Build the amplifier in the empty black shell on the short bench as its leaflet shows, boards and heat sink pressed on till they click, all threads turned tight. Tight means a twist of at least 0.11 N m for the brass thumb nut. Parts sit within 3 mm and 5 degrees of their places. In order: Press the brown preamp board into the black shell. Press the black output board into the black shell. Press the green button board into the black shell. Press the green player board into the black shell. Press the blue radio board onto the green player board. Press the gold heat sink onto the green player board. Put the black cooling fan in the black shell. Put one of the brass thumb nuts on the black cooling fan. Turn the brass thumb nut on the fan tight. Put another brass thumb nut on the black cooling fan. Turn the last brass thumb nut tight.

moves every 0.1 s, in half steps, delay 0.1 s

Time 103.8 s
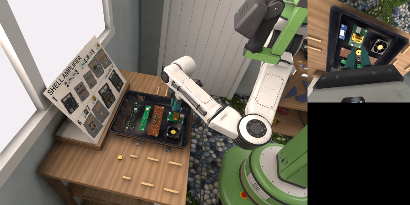C546 R540670400500600500549500413017e591620333

R518502443500410500500e558496476
R518508450499412498500e551498482
R515516457499414498500e550516493
R511528472500424500500e542534503
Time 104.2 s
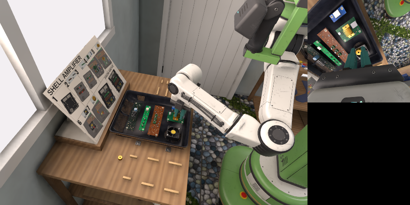C546 R543672388500600500592500462017e603621330

R508534481498438501500
R504536491498458501500
R501532496500472500500
R500524500500486500500
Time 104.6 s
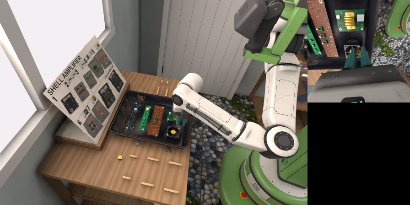C546 R545679385500600500600500501017e608628332

R500514500
R500506500
hold
hold
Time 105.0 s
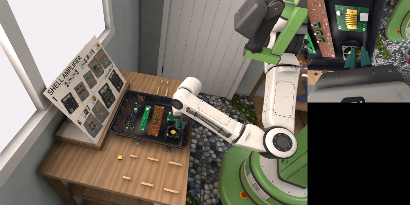C546 R545682385500600500600500505017e609630333

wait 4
R500502500
R501506502
R501508502
R501510502502498501500
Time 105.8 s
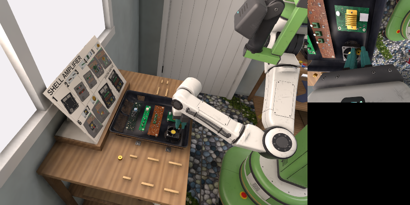C546 R545683385500600500600500505017e609630333

R500510500
R500510500500500500500
R500510500
R501510502
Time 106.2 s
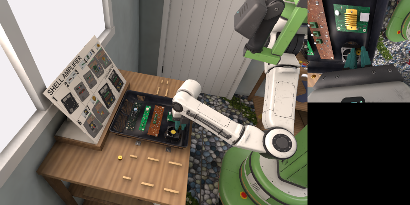C546 R545685385500600500600500506017e610631334

R500500500
hold
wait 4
R501500502500546500500
R501500502500594500500
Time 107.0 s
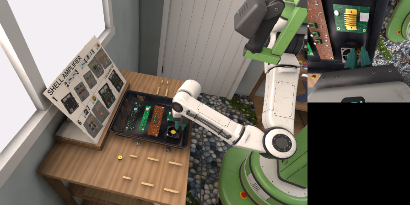C546 R545685385500600500600500502017e609630333

R501500502500612500500e479446476
R500500500500612500500
R500500500500614500500
R500498500500614500500e479448483
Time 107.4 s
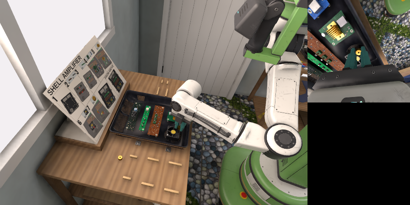C546 R545685385500600500570500429017e605619329

R501498502500614500500
R501498502500614500500
R501498502501614502500e481450491
R500498500501614502500
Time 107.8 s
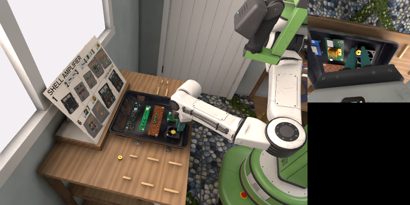C546 R545685385500600500494500400017e601609326

R500498500500614500500
R500498500500614500500
R501498502500614500500
R501498502500614500500e477458500
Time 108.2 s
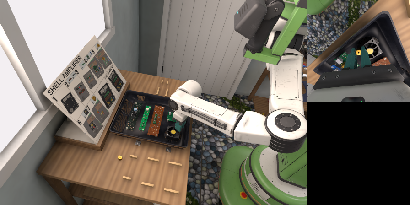C546 R545685385500600500422500438017e596600326

R501498502500614500500
R500498500501614502500
R500498500501614502500
R500498500500614500500e479464506
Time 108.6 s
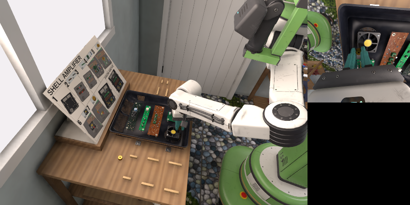C546 R545685385500600501401500516017e593593326

R501498502500614500500e492482500
R501498502501614502500e500496500
R501498502501614502500e502500499
R500498500501614502500e508508498
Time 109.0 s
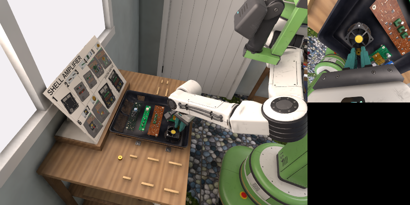C546 R545685385500600500446500584017e591590326

R500498500500614500500
R501498502500608500510e498498501
R501498502501568502507
R501498502502526501500
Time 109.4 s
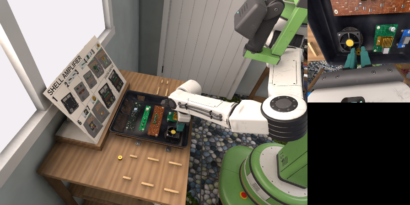C546 R545685385500600500521500598017e591590326

R500498500
hold
hold
hold
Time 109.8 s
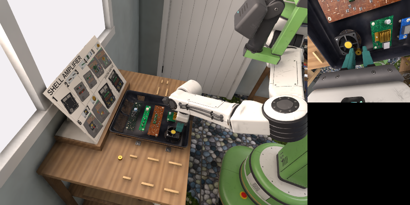C546 R545685385500600501526499597024e591590326

R500500500
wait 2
R500500500499454498500
R500500500499410498500
R500500500500392500500
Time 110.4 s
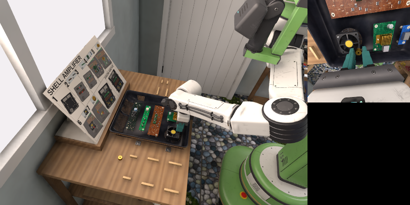C546 R545685385500600501494499600024e593593326

R500498500500390500500
R501500502500390500500
R500500500499390498500
R500500500499390498500
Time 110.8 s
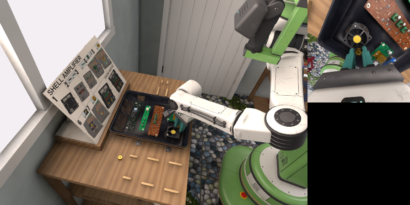C546 R545685385500600501424499565024e597601326

R500498500500390500500
R500500500498390501500e517534502
R502500499499390498500
R500500500499390498500
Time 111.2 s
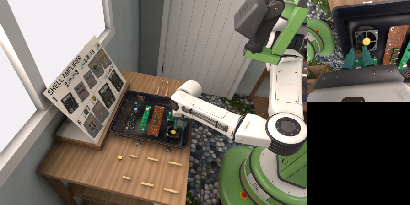C546 R545685385500600501401500490024e601609326

R501500502500390500500
R501500502500392500500
R500498500500392500500
R500500500499390498500e516544514
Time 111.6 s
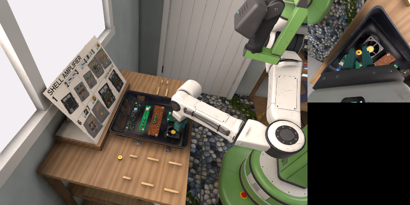C546 R545685385500600501438500421024e606619329

R500500500499390498500
R500500500500390500500
R501500502500390500500
R500500500500390500500e517550525
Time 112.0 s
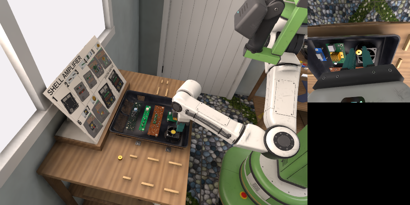C546 R545685385500600501515501401024e610630333

R500500500499390498500e512540522
R502498499499390498500e506522513
R500500500500390500500e501502502
R500500500500392500500e499494496
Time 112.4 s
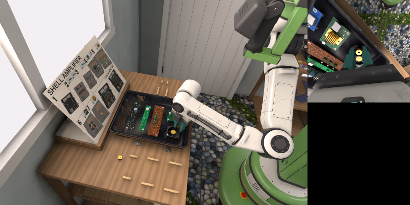C546 R545685385500600501582500443024e611635336

R500500500500392500500e499496498
R500500500500390500500e500500500
R500500500500390500500e505520511
R500498500500390500500
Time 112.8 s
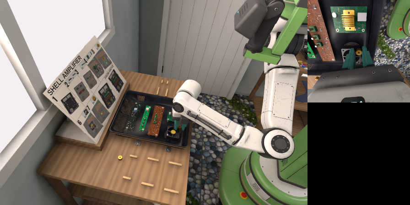C546 R545685385500600500598500519024e611636336

R502498501502398499500e515550535
R502500501500434500500
R500500500
R500500500500496500500
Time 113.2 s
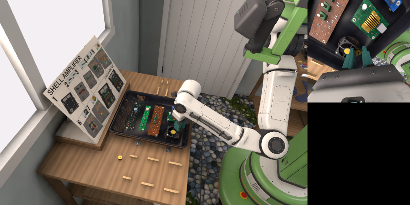C546 R545685385500600500577500563024e614643341

R500500500500500500484
R500500500
hold
hold
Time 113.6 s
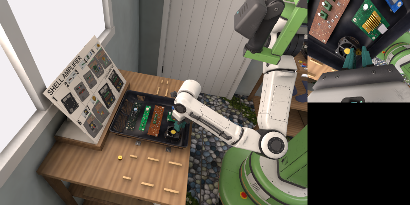C546 R545685385500600500577500564017e614643341

hold
hold
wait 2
R500498500500546500500
R500498500500590500500e487452466
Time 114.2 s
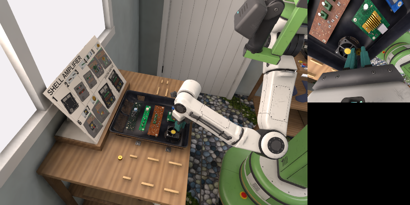C546 R545685385500600501585500553017e613642340

R500498500500608500500
R500498500500610500500
R500498500500610500500e481442468
R500498500501610502500
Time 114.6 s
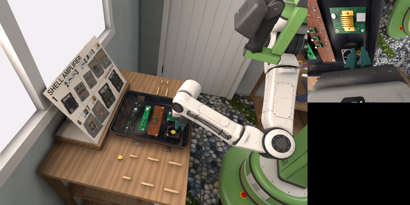C546 R545685385500600501597500477017e609630333

R500498500501610502500
R500498500499610502500e478446479
R498498501499610502500
R498498501500610500500
